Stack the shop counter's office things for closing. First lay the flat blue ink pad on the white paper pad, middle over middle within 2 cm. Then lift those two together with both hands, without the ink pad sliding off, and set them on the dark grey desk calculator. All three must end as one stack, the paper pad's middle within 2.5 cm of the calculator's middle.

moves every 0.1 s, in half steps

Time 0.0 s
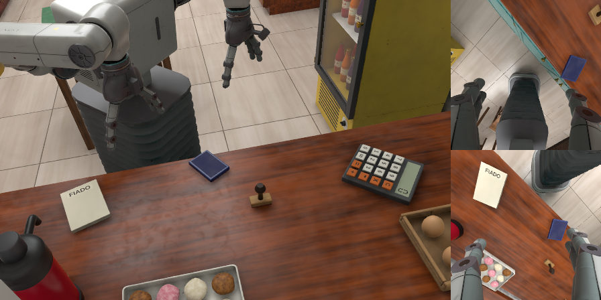C545 R438641417500600500557500582126t500425646i512574647m488574647e344585425 L500648478499600500443499418126t500575645i512426647m488426647e522602569

R500496504 L500498504
E497491
E491467
E481433
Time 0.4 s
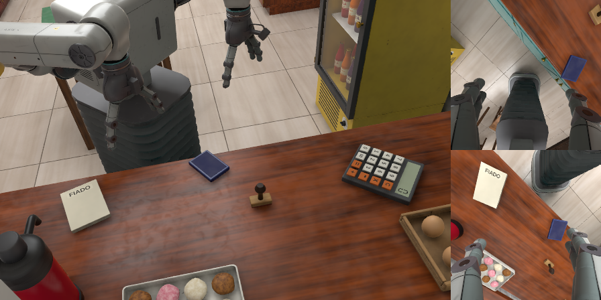C545 R438641417500600500557500582126t500425646i512574647m488574647e344585425 L500648478499600500443500418126t500575645i512426647m488426647e522602569

E472400
E466377
E463368
E465374
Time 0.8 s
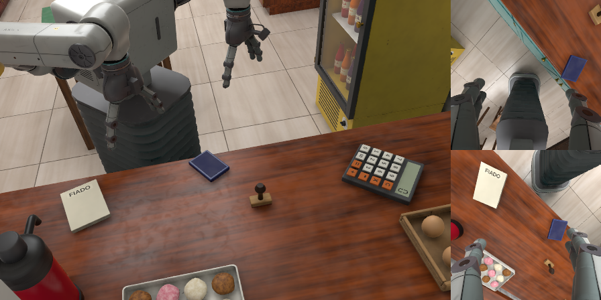C545 R438641417500600500557500582126t500425646i512574647m488574647e344585425 L500648478499600500443500418126t500575645i512426647m488426647e522602569

E470395
E480429
hold
hold
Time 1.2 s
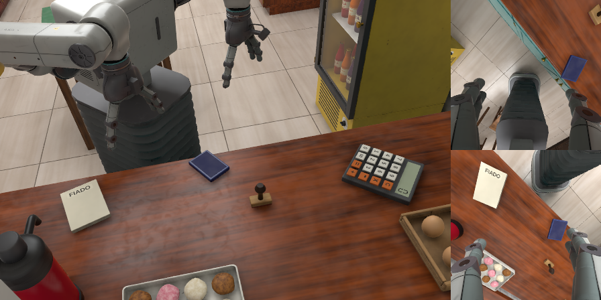C545 R438641417500600500557500582126t500425646i512574647m488574647e344585425 L500648478499600500443500418126t500575645i512426647m488426647e522602569

hold
hold
hold
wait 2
R499504502 L499502502e504514495
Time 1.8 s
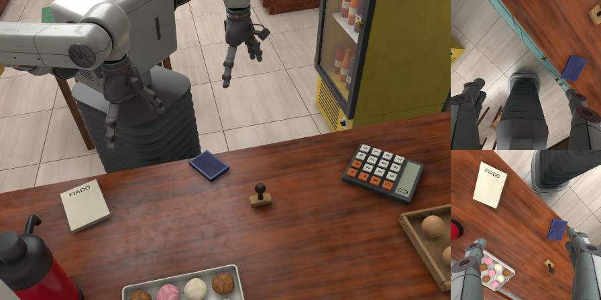C545 R438641417500600500557500582126t500425646i512574647m488574647e344585425 L500648478499600500443500418126t500575645i512426647m488426647e522602569

R499518502e509498511 L499516502e512540489
R502534501e511506516 L502536501e520566485
R504544501499500502500e513520513 L504548501e522578484
R502550501e510528508 L504552501501500503500e522578484
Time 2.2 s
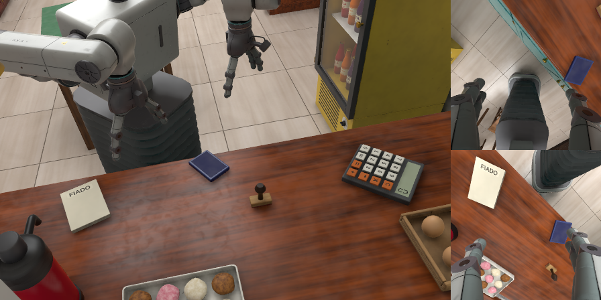C545 R439650417499600500557500582126t500425646i512574647m488574647e346587427 L501657478499600500443500418126t500575645i512426647m488426647e525614567

R499542502500500500500e506532506 L499542502e519566487
R499536504e505534504 L497536503e516560489
R496534505e508536503 L496534505e516560489
R496534505e507536504 L498536506e517560487
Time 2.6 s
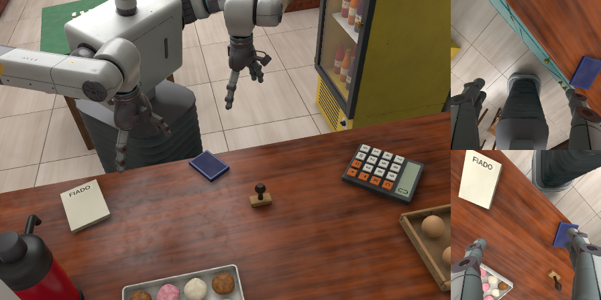C545 R439660416499600500557500582126t500425646i512574647m488574647e346595428 L500666478498600500443499418126t500575645i512426647m488426647e529628565

R498536506e507538504 L499536504e517562487
R499532504e505538504 L499532504e518562485
R497524503e504536508 L499524504499500497500e516556484
R494512506e502528513 L496510505e512546483
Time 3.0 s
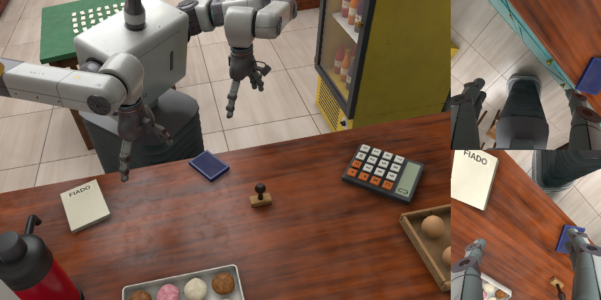C545 R439667417499600500557500582126t500425646i512574647m488574647e345603430 L501674478499600500443500418126t500575645i512426647m488426647e533641562

R496496507498500499500e502510511 L494496506e506526487
Re504496506
hold
hold
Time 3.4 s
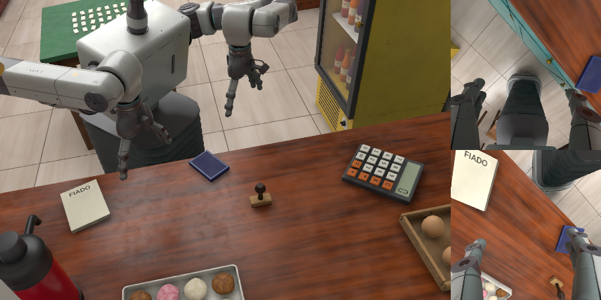C545 R438666417500600499557501582126t500425646i512574647m488574647e345605432 L500673479500600500443500418126t500575645i512426647m488426647e534644560

hold
R511506506500504500500t500504500i500496500m500496500
R525512515500508500500t500510500i500490500m500490500
R543522529500512500500t500512500i500489500m500489500e546492478
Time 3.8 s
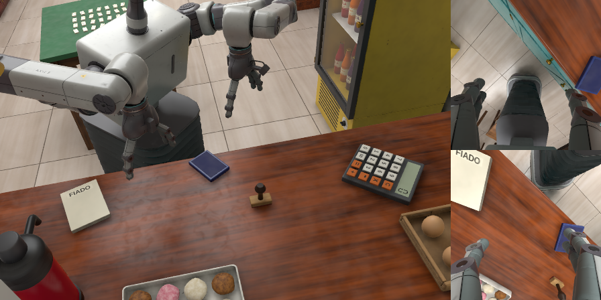C545 R441668418500600500559500580122t500430646i512569647m488569647e347603432 L500673478499600500443500418126t500575645i512426647m488426647e534644560

R562528540501518498500t500510499i500489499m500489499e564500461
R581534549501520498500t500508499i500489499m500489499e586504453
R595540556501522498500t500506500i500489500m500489500e605506453
R593544555501518498500t500505500i500495500m500495500e608506463
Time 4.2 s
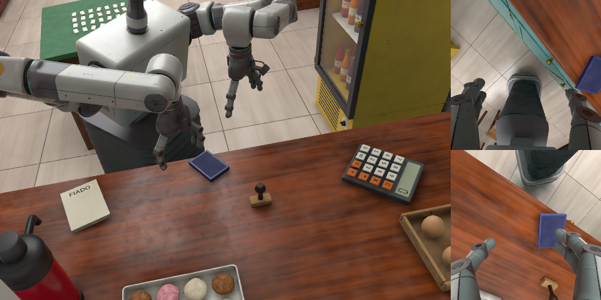C545 R461677430500600500572500570094t500442645i512553647m488553647e365603423 L500673478499600500443500418126t500575645i512426647m488426647e534644560

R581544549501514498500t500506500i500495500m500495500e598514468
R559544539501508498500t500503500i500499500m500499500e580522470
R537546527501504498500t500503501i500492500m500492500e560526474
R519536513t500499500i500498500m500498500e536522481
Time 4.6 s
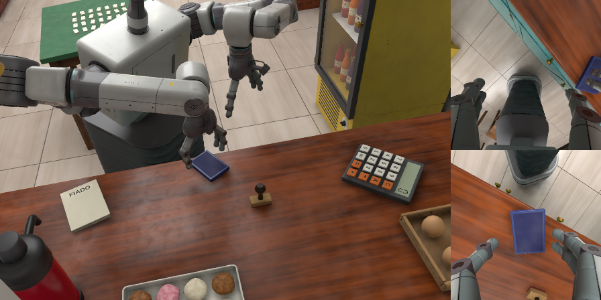C545 R472686436500600500575500566087t500446646i512550647m488550647e381607417 L500673478499600500443500418126t500575645i512426647m488426647e534644560

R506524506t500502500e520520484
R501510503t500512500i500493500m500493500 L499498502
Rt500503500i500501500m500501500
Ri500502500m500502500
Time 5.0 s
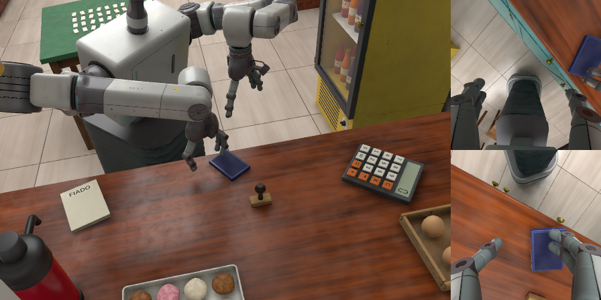C545 R473690437501600500575499566077t500452646i512546647m488546647e383609415 L500673478499600500443500418126t500575645i512426647m488426647e534644560

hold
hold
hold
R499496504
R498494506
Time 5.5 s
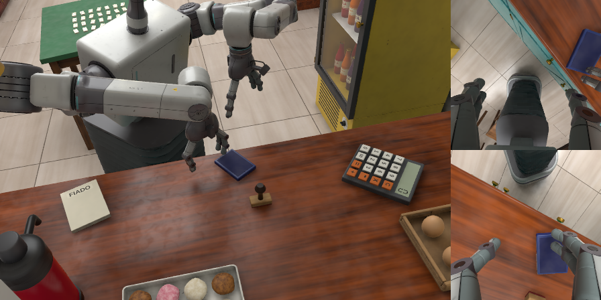C545 R473690437501600500575499566082t500450646i512549647m488549647e383609415 L500673478499600500443500418126t500575645i512426647m488426647e534644560

hold
hold
hold
R504492501
R515488501
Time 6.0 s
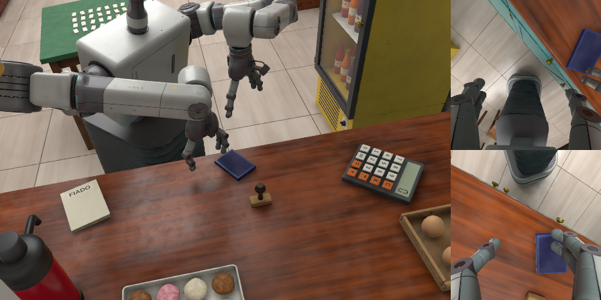C545 R473689437501600500575499566082t500450646i512549647m488549647e383609416 L500673478499600500443500418126t500575645i512426647m488426647e534644560

R532488500e537504498
R549492500500498500500e554520489
R560500497e565532484
R565506497e567530489
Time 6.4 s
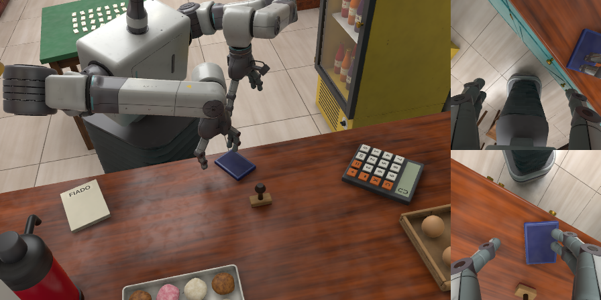C545 R483688436500600500575500566082t500450646i512549647m488549647e392612414 L500673478499600500443500418126t500575645i512426647m488426647e534644560

R556508498e561526493
R542508502e549526493
R525508502e532522494
R512508502
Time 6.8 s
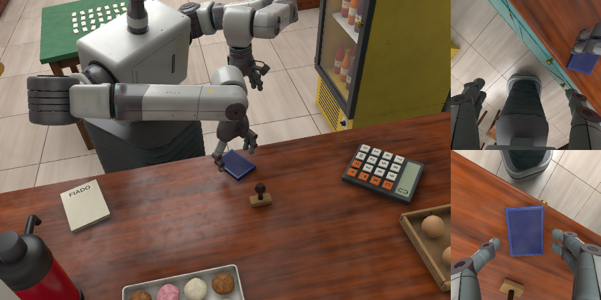C545 R493691436500600500575500566082t500450646i512549647m488549647e402617413 L500673478499600500443500418126t500575645i512426647m488426647e534644560

R504504501
R500500500
hold
hold
hold
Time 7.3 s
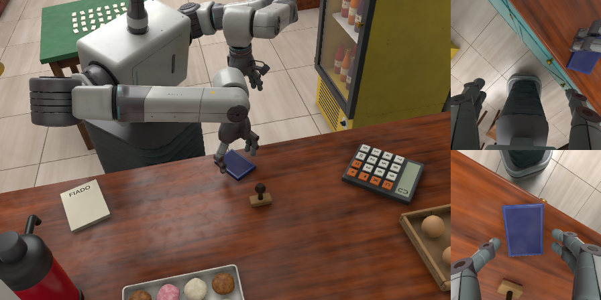C545 R494692435501600500575499566082t500450646i512549647m488549647e403617413 L500673478499600500443500418126t500575645i512426647m488426647e534644560

R496502505
R494504506
R492506506
R495508502
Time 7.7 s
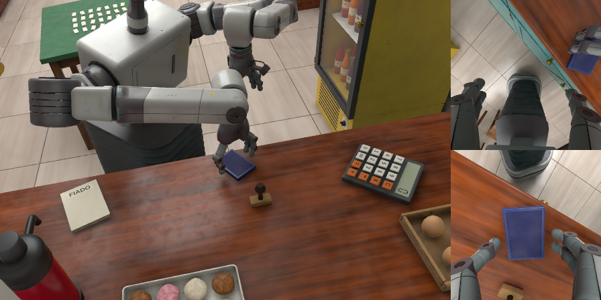C545 R493693436501600500575499566082t500450646i512549647m488549647e402617412 L500673478499600500443500418126t500575645i512426647m488426647e534644560

R499508502
R499508502
R499508504
R499508504
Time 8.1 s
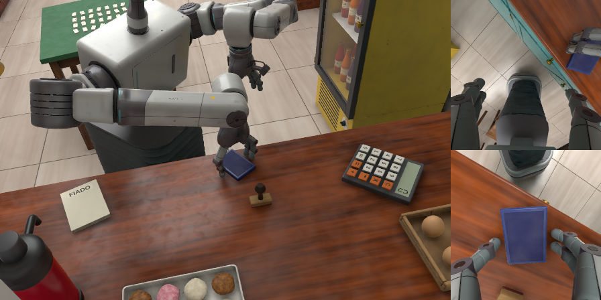C545 R493696436501600500575499566082t500450646i512549647m488549647e402618412 L500673478499600500443500418126t500575645i512426647m488426647e534644560

R499508502
R499508502
R499496502i500501500m500501500
hold
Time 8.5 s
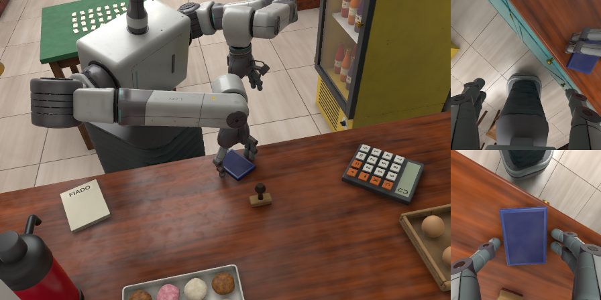C545 R493696436501600500575499566083t500449646i512549647m488549647e403618412 L500673478499600500443500418126t500575645i512426647m488426647e534644560

R499498502
hold
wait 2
Rt500505500i500496500m500496500
Re506510496
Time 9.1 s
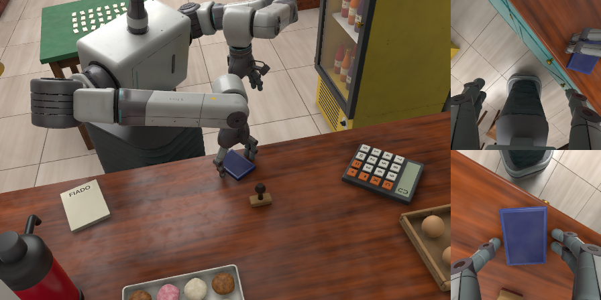C545 R493696436501600500575499566080t500451646i512548646m488548646e403618412 L500673478499600500443500418126t500575645i512426647m488426647e534644560

Rt500510500i500492500m500492500
Rt500515499i500489500m500489500
Rt500514499i500490500m500490500
R499498502t500514498i500489499m500489499
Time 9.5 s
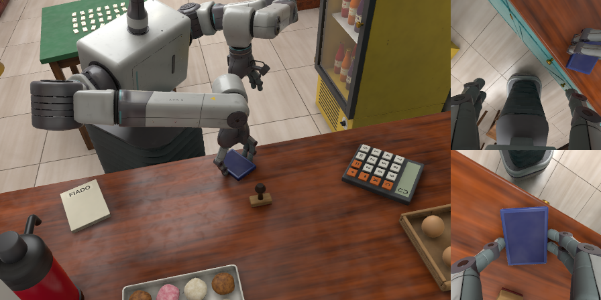C545 R493696436501600500575499566065t500459645i512541647m488541647e403619412 L500673478499600500443500418126t500575645i512426647m488426647e534644560

Rt500514498i500488499m500488499
R497494501
R496486501i500488499m500488499
R487478500t500514498
R475472498e479502493
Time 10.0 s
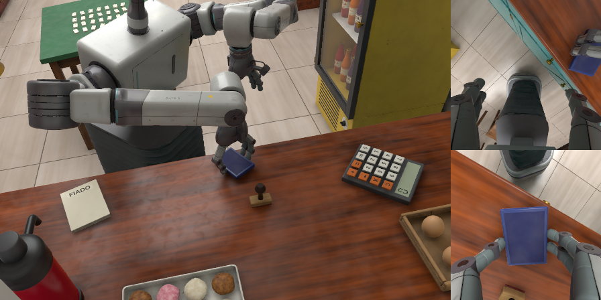C545 R491693435501600500575499566065t500459645i512541647m488541647e401618412 L500673478499600500443500418126t500575645i512426647m488426647e534644560

R458468492500502500500e464506488
R440468484500504500500
R422470480500504500500
R408474477500506500500
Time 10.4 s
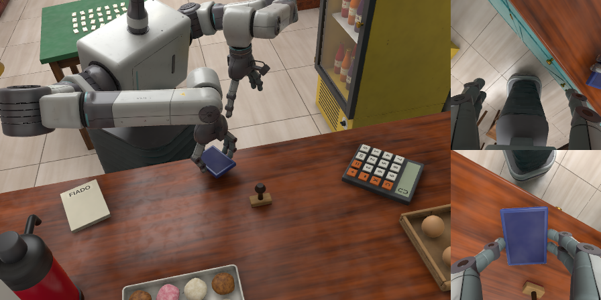C545 R477688431501600500577499564065t500459645i512541647m488541647e387619409 L500673478499600500443500418126t500575645i512426647m488426647e534644560

R401476475499508502500
R395480473499506502500e401544485
R391484471499506502500
R390488471499508502500
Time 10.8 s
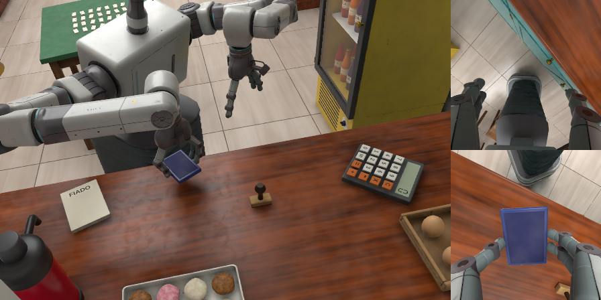C545 R454684425501600500580499560065t500459645i512541647m488541647e364628406 L500673478499600500443500418126t500575645i512426647m488426647e534644560

R390490471499508502500
R391492471501508503500
R401494475501506503500
R432496483499504502500
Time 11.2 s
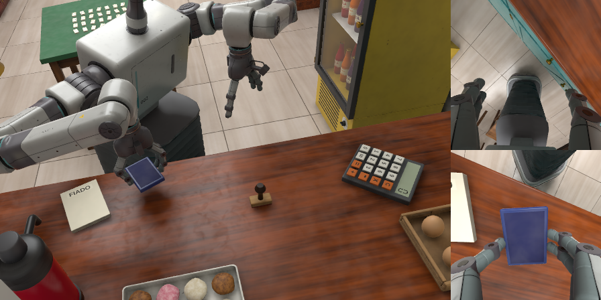C545 R432684419502600501583498556065t500459645i512541647m488541647e343651407 L500673478499600500443500418126t500575645i512426647m488426647e534644560

R457496490
R467496493499502504500
R465498492499504502500
R464496494
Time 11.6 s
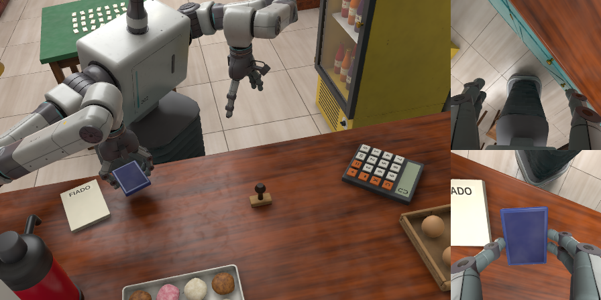C545 R424684416501600501584499554065t500459645i512541647m488541647e339663409 L500673478499600500443500418126t500575645i512426647m488426647e534644561

R465496492e482524511
R470498494499502502500e477502513
R473498497e475492517 Le500500500
R478498497500502500500e477494513
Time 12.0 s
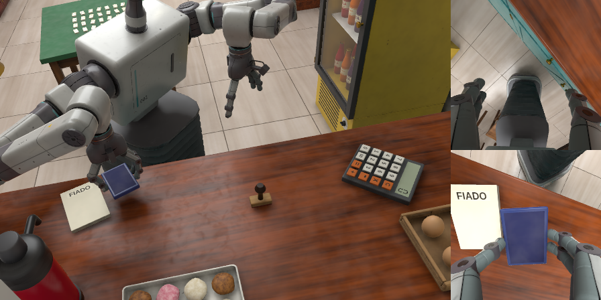C545 R418684415501600501585499553065t500459645i512541647m488541647e334667412 L500673478499600500443500418126t500575645i512426647m488426647e534644561

R479498495500502500500e478498514
R477498494e481500513
R474498495499502502500e480498514 Le501502498
R473498497e481500513
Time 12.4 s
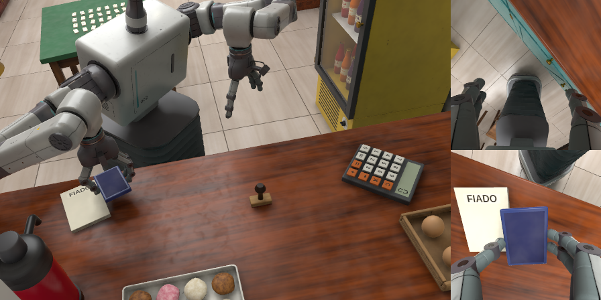C545 R413684413500600501585499552065t500459645i512541647m488541647e329667416 L500673478499600500443500418126t500575645i512426647m488426647e534644561

R475496498e481500513
R476496496498502499500e480502516
R456502491e462504536 Le499498497
R432508483500504500500e445506557
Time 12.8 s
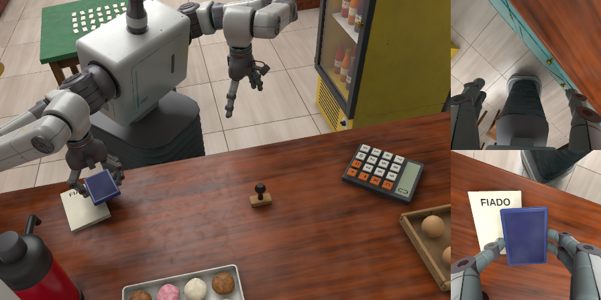C545 R407685411501600500586499551065t500459645i512541647m488541647e322668421 L500673478499600500443500418126t500575645i512426647m488426647e534644561

R428514482e448514558
R441514486500502500500e462516548
R462514493e476508534
R482512498
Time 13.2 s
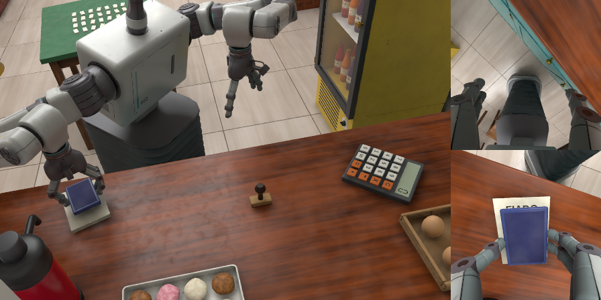C545 R393689407501600501587499550065t500459645i512541647m488541647e313671433 L500673478499600500443500418126t500575645i512426647m488426647e534644561

R494508500
hold
hold
hold
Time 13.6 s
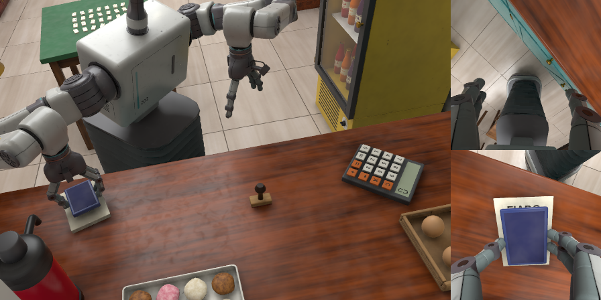C545 R393690407501600500587499550065t500459645i512541647m488541647e312671435 L500673478499600500443500418126t500575645i512426647m488426647e534644561

hold
hold
R501496504
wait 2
R501500498500502500500
R503506492
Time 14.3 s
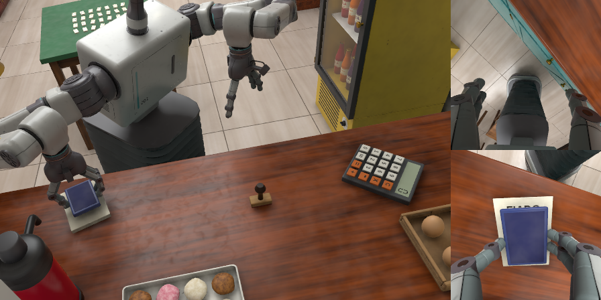C545 R393690407501600500587499549065t500459645i512541647m488541647e312671435 L500673478499600500443500418126t500575645i512426647m488426647e534644561

R502508494
R502508501
hold
R499500504t500511499i500491499m500491499e504506495
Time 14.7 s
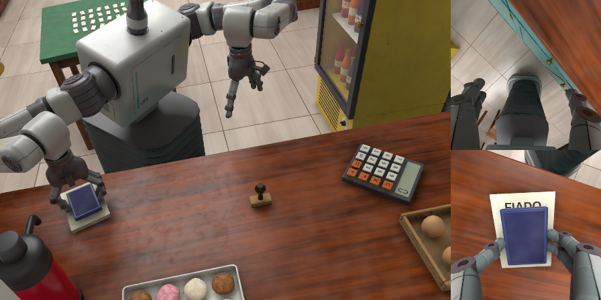C545 R394693406501600501587499549065t500459645i512541647m488541647e312671435 L500673478499600500443500418126t500575645i512426647m488426647e534644561

Rt500504500i500497500m500497500e504510493
Rt500499500i500501500m500501500 Le499506496
Rt500499500
Rt500498500i500502500m500502500
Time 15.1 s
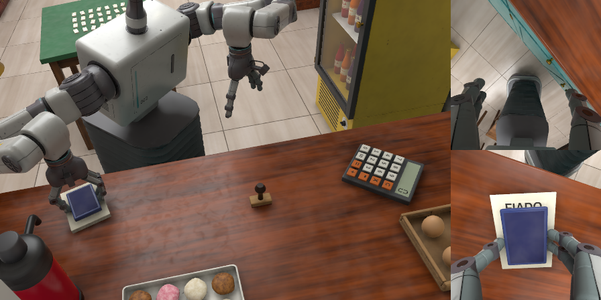C545 R393693406500600501587499549068t500457646i512542647m488542647e312673434 L500673478499600500443500418126t500575645i512426647m488426647e534645560

Ri500502500m500502500
R499496504t500498500i500503500m500503500
R499496504t500492500i500508500m500508500
R499494504t500487500i500513500m500513500
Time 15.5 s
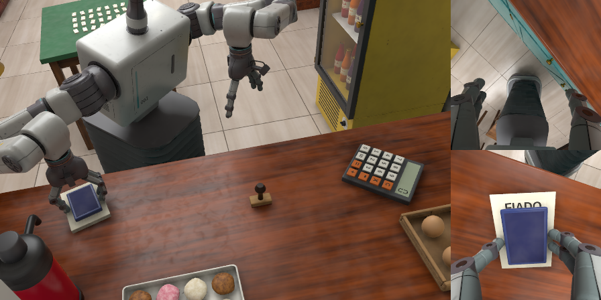C545 R393693406501600501587499549072t500455646i512544647m488544647e312673434 L500673478499600500443500418126t500575645i512426647m488426647e534645560

Rt500484500i500517500m500517500
R499496502t500484500i500516500m500516500
Rt500490500
Rt500494500
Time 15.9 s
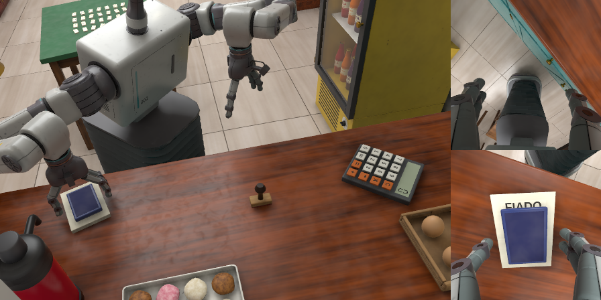C545 R393693406501600501587499549109t500436646i512563647m488563647e312673434 L500673478499600500443500418126t500575645i512426647m488426647e534645560

hold
hold
R503484503
R509470503498496499500e508488482
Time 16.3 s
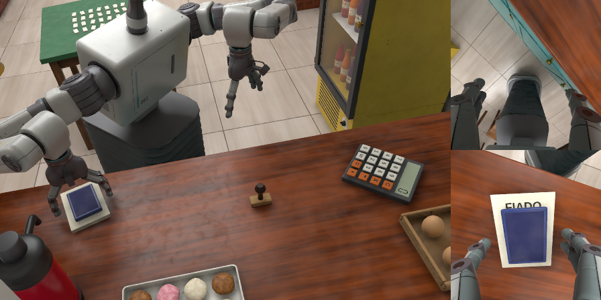C545 R394692406501600501587499549116t500433646i512566647m488566647e313673433 L500673478499600500443500418126t500575645i512426647m488426647e534645560

R536466506496488494500e522478467
R566470512494480492500e536478449
R592474516492470491500e558480429
R609476522491464489500e570474425
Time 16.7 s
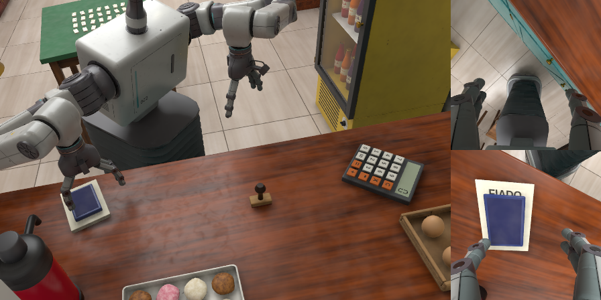C545 R407685408506600497579497561116t500433646i512566647m488566647e321669423 L500673478499600500443500418126t500575645i512426647m488426647e534644560

R614474532489462488500e573464430
R608472541489462490500e577456435
R607470551486462493500
R605472557482464496500
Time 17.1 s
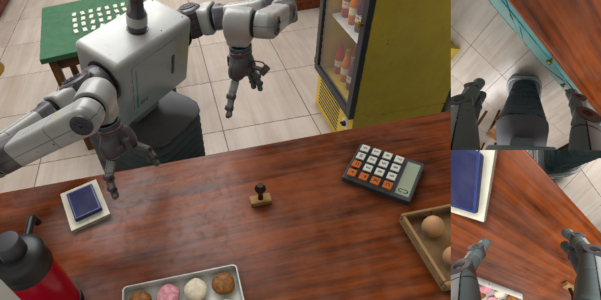C545 R432680416514599491558499582116t500433646i512566647m488566647e338660409 L500673478499600500443500418126t500575645i512426647m488426647e534644560

R599474563476464502500
R591476567468464508500e622414465
R574480557456470517500e626398484
R556484540445478524500e627386505
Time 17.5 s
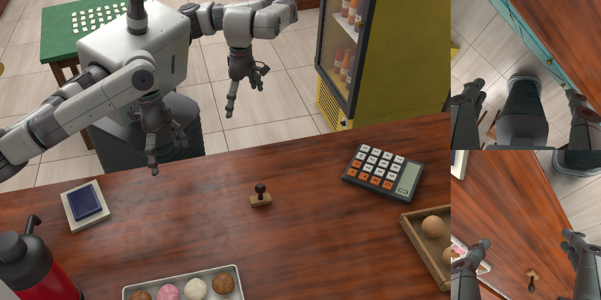C545 R452676428511595470534524591116t500433646i512566647m488566647e365641401 L500673478499600500443500418126t500575645i512426647m488426647e534645560

R528488510441488531500e606382530
R503486478438496532500e573388546
R481478449441500531500e536406550
R465474429445504530500e510418552
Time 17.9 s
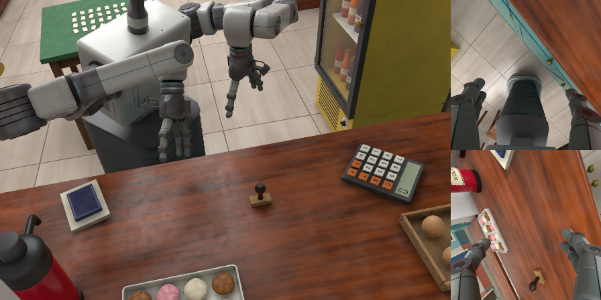C545 R454672423493573432519568571116t500433646i512566647m488566647e381617410 L500673478499600500443500418126t500575645i512426647m488426647e534644560

R450474417457510526500e481432550
R437478413469514521500e459444547
R421494427493526508500e440476526
R409510446513540492500e421500513
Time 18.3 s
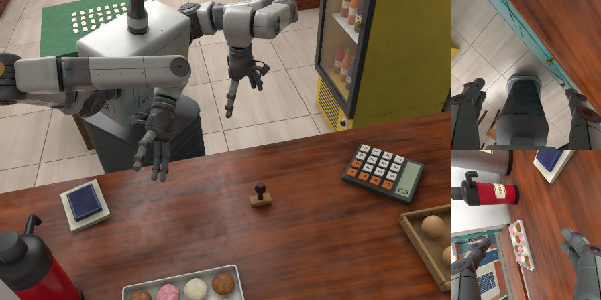C545 R442668406477553419512585552116t500433646i512566647m488566647e371606419 L500673478499600500443500418126t500575645i512426647m488426647e534644560

R409522465528546480500e412514510
R412526479532546473500e407522513
R417528489536544468500e401532517
R420530494537542466500e396554515
